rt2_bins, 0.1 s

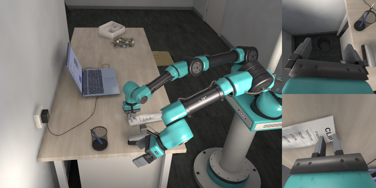R 824 40 19, 0 0 -100, 99 10 0, 23. L 860 492 210, 76 -14 -64, -27 -95 -12, 94. Camera 1002 1141 965, -17 -80 -57, -98 17 4

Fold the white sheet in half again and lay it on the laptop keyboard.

0 128 128 125 128 128 128 192 128 128 128 128 128 128 0
